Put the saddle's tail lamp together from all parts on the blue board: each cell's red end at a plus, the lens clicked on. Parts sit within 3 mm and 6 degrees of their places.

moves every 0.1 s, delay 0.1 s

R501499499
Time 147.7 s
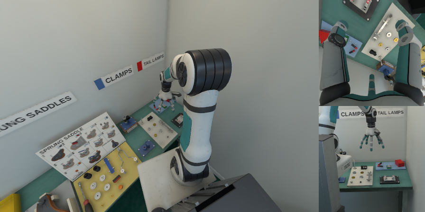C550 R510658384500600500408500461158t500410647i585472647m553573647r447573647l415472647e524536302

B501495500
B504482500
B508467500
B511459500
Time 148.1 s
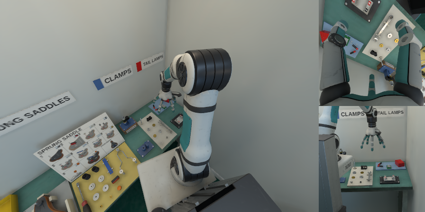C549 R511657384501600500408501461158t500410647i585472647m553573647r447573647l415472647e526536303

B511459500
B508469500
B503485501
hold
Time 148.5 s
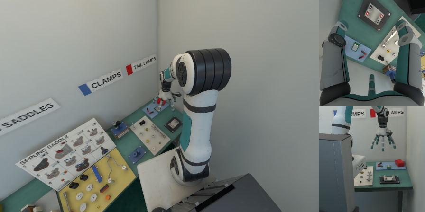C550 R509658383500600499408499461158t500410647i585472647m553573647r447573647l415472647e522536300

hold
hold
hold
hold
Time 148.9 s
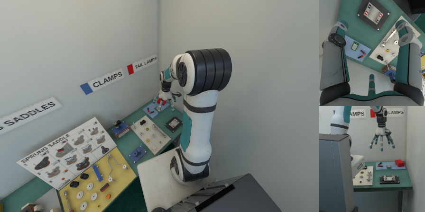C550 R510658384500600500408500461158t500410647i585472647m553573647r447573647l415472647e524536302

hold
hold
hold
Rt500504502i498501501m499498501r501498501l502501501
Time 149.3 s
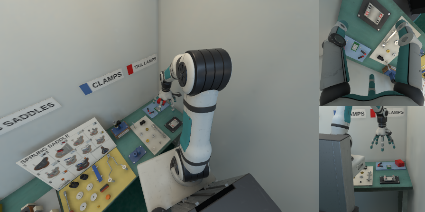C550 R510658384500600500408500461158t500410647i585472647m553573647r447573647l415472647e524536302

Rt500530509i489505505m493490505r507491505l511505505
Rt500563508i469513510m480473510r521474510l531514510
Rt500588494i447521508m466455508r535456508l552523508
Rt500583477i449520504m467456504r534458504l550522504
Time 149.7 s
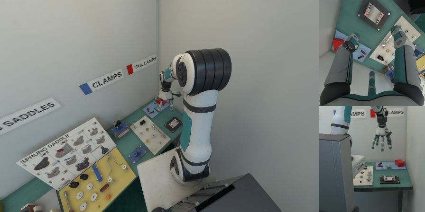C550 R510658384500600500408500461086t500470656i559483656m536550656r465551656l440484656e524536302

Rt500552477i466513499m478471500l534514499
Rt500522486i484506498m490486498
Rt500507494i498501499m499499499r502497499l502500499
Rt500498502i494501494m498497494r503494494l503499494
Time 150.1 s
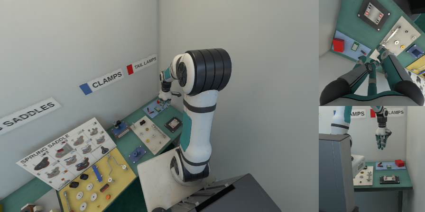C550 R510658384500600500408500461034t500522633i527496655m515522655r487523655l473497655e524536302

Rt500493505i493499479m498497479r501495478l505497479
Rt500482511i499496460m499497461r498498461l504496462
Rt500484510i503496460m504504460r496502460l496494461
Rt500486509i509496475r497506473
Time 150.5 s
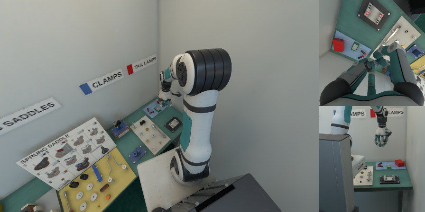C550 R510658384500600500408500461018t500510641i519494619m513516621r487516620l481495620e524536302

Rt500490505m502505490l497498488
Rt500495502i505498497m502503497r498504496l497499497
Rl498499499
Rt500489503i501499499r499501499
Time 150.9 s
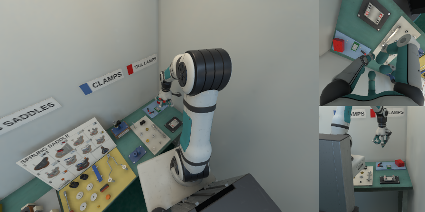C550 R510658384500600500408500461019t500500646i526492608m516521609r485521608l475492609e524536302

Rt500486504
Rt500486504
Rt500486503
Rt500486502
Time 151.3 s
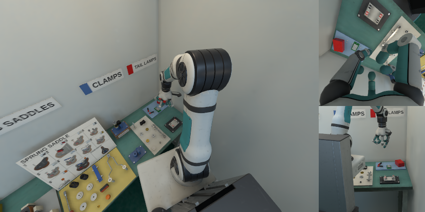C550 R510658384500600500408500461031t500484651i526491608m516522609r484522608l474491609e524536302

Rt500486502
Rt500486501
Rt500486500
Rt500486500
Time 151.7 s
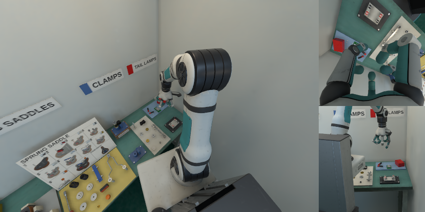C550 R510658384500600500408500461044t500464652i526491608m516522609r484522608l474491609e524536302

Rt500486499
Rt500486498
Rt500486497
Rt500487497
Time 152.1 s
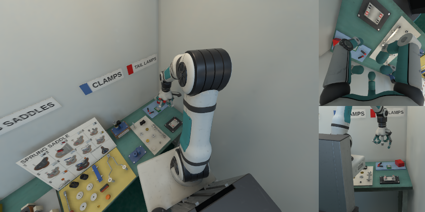C550 R510658384500600500408500461054t500449650i526491608m516522609r484522608l474491609e524536302

Rt500484496
Rt500487497
R502499499
R502498498
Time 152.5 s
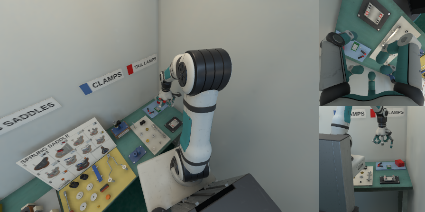C550 R510658384500600500408500461065t500433647i526491608m516522609r484522608l474491609e524536302

hold
R501499499t500499500
hold
R501500501
R500508510
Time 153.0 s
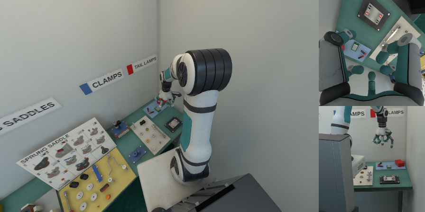C550 R510658384500600500408500461066t500431646i526491608m516522609r484522608l474491609e524536302

R498518521500499501500
R497527533499498502500
R497533541499497503500
R497537545499497503500
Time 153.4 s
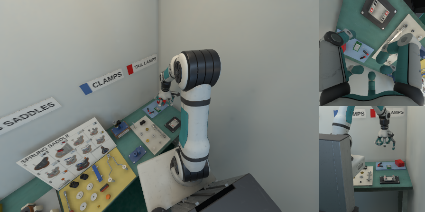C550 R509666395498600498409498460066t500431646i526491608m516522609r484522608l474491609e522544318

R496539547499497503500
R496539548500497504500
R495539547500497504500
R496536543500497503500
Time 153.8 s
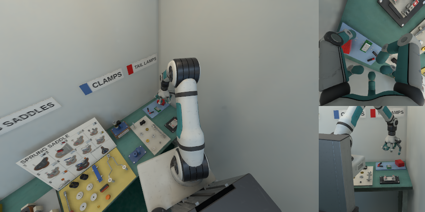C550 R506686418493600495411492455066t500431646i526491608m516522609r484522608l474491609e521563339

R497531538500497502500
R498522529
R499515519
R499508510501500501500
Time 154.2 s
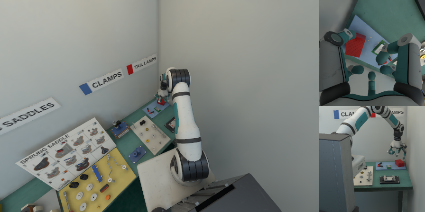C550 R505696430491599494413490452066t500431646i526491608m516522609r484522608l474491609e520579348

R500503504
R500500501
R500500501
hold
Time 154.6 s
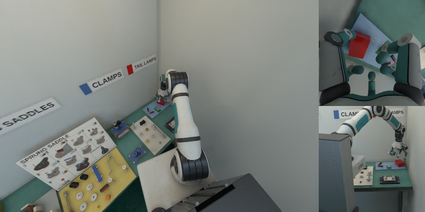C550 R505698432491599495413489452066t500431646i526491608m516522609r484522608l474491609e520581350

hold
hold
R500510499
R499522499
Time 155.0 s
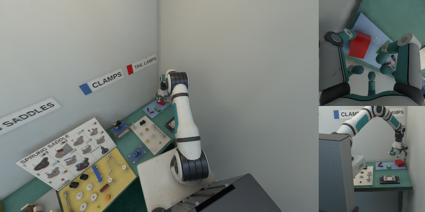C550 R504700433491599495413489452066t500431646i526491608m516522609r484522608l474491609e520582350

R499528498
R499526499
R500520499
R500514499
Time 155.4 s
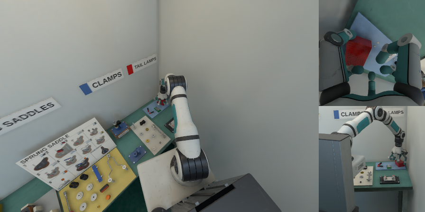C550 R504711432491599495413489452066t500431646i526491608m516522609r484522608l474491609e519589353

R497507499
R493502500
R491499501
R490499501t500501500
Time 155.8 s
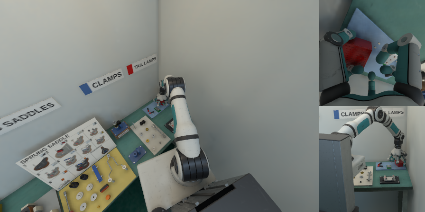C550 R501713433491599495413489452066t500431646i526491608m516522609r484522608l474491609e518591354

R489498501
R489499500
R491499500t500499500
R493498500
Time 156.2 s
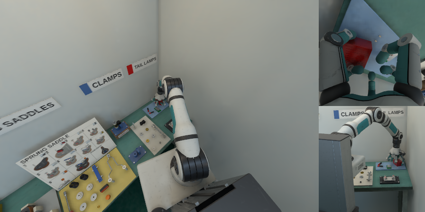C550 R497713433491599495413489452066t500431646i526491608m516522609r484522608l474491609e516592354

R498490500
R502482499
R503473499
R502469499
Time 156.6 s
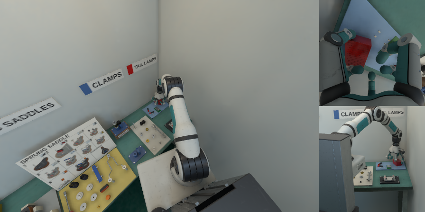C550 R496707434491599495413489452066t500430646i526491608m516522609r484522608l474491609e516588352

R501471499
R500478499
R500488499t500501500
R501495499
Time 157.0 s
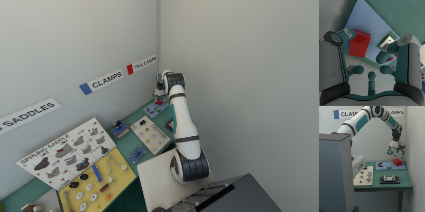C550 R496697434491599495413489452066t500430646i526491608m516522609r484522608l474491609e516582350

hold
hold
hold
Rt500521500m496495502r504495502
Rt500524502
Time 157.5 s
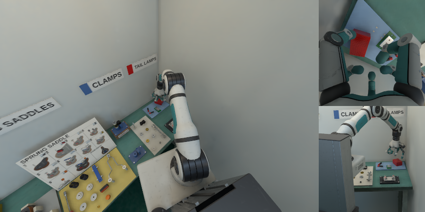C550 R497697434491599495413489452062t500436647i526491608m516521609r484521609l474491609e516582350

Rt500520502m496495502r504495502
Rt500518501m496495502r504495502
Rt500518500m496494502r504494502
Rt500519498m496494501r504494501
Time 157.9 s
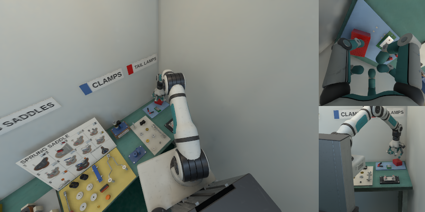C550 R497697434491599495413489452032t500463649i526491608m511515613r490514612l474491609e516582350

Rt500518497m496494501r504494501
Rm496494501r504494501
Rm496494501r504494501
Rm495495500r505494500
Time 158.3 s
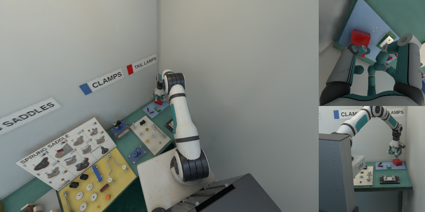C550 R497697434491599495413489452009t500481646i526491608m507507616r493506614l474491609e516582350

Rm495495501r505495501
Rm495497501r505497502
R498499498m496498502r504499503
R489499491501503499500m496499503r503501504
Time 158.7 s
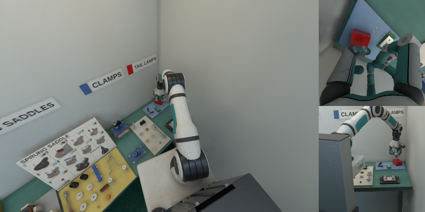C550 R496697433491599495413489452006t500481646i526491608m507504620r494503619l474491609e516582350

R477499483501506498500m497500503r503501504
R467500477502509496500m497500504r503502504
R462501474502512495500m498501504r502502504
R461501473502513495500m498501504r502502504
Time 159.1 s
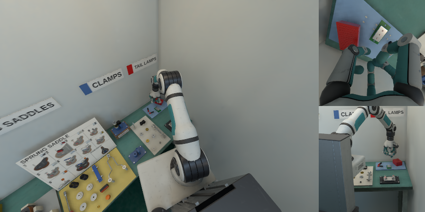C550 R481698424496600499406496467007t500481646i526491608m506506627r494505626l474491609e509576345

R465500476502511496500m499501504r501502504
R474500481501507498500m499501504r501502504
R483500487500504499500m500502504r501502504
R491500492m500502504r501502504
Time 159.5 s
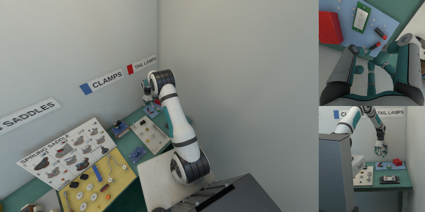C550 R471698417500600500403500476010t500481646i526491608m507508632r493507631l474491609e501573341

R496499496m500502504r500502504
R499499498m501502504r499502504
R500499499m501502504r499502504
Rm501503504r499503504
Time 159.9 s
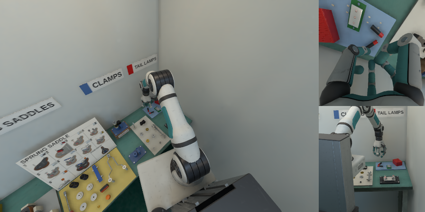C550 R470698416500600500403500476015t500481646i526491608m509511639r492511637l474491609e501573341

Rm502503504r499503504
Rm502503504r498503504
Rm502503504r498503504
Rm502503504r498503504
Rm502503504r498503504
Rm502503503r498503504
Rr498503503
hold
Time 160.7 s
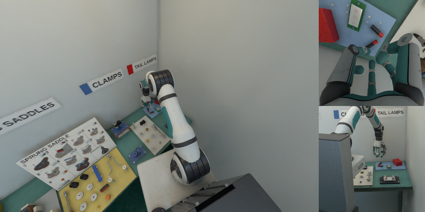C550 R470698416500600500403500476025t500482646i526491608m513518647r487518646l474491609e501573341

R501500499t500501499
R501514500500501500500t500500499
R501529500t500498501
R501535500
